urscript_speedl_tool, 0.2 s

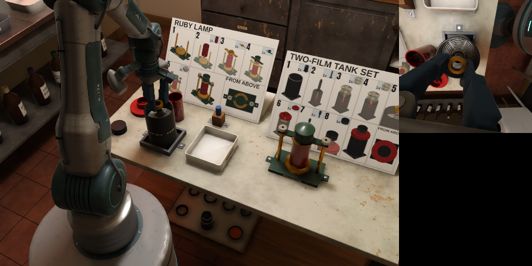R -184 775 918, -4 100 -3, -68 -5 -73, 34. Base. Camera 945, -3 70 71, 100 5 0

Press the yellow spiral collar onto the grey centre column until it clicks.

speedl(in_tool([0.014, 0.001, 0.040, 0.04, 0.00, 0.00]), a=5)
rq_move(255)
set_base([0.000, 0.000, 0.00])
